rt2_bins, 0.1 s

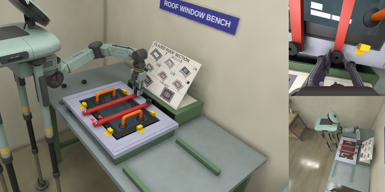R 619 -332 131, 0 0 -100, -7 100 0, 33. Base. Camera -386 -1246 953, 65 55 -53, 68 -73 8

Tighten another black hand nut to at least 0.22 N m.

0 128 128 128 128 128 116 205 128 128 128
